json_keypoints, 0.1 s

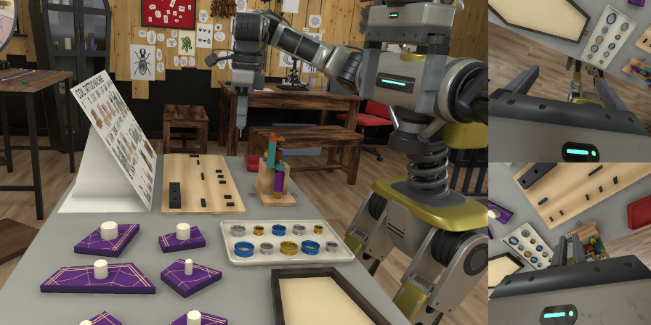R 404 -151 196, 0 0 -100, -44 -90 0, 11. L 328 252 319, 0 0 -100, 0 -100 0, 110. Base. Camera 728 706 383, -35 -89 -30, -94 35 7
{"right": {"points": [403.1, -150.9, 316.1, 410.5, -136.9, 196.1, 396.6, -164.8, 196.1]}, "left": {"points": [328.4, 251.6, 439.1, 328.4, 186.7, 319.1, 328.3, 316.7, 319.1]}, "base": [0.0, 0.0, 0.000]}

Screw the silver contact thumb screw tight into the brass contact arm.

{"right": {"points": [360.6, -135.0, 337.7, 361.6, -124.6, 217.7, 358.4, -144.3, 217.6]}, "left": {"points": [328.2, 251.5, 439.2, 328.3, 186.6, 319.2, 328.3, 316.6, 319.2]}, "base": [-0.1, 0.0, 0.000]}
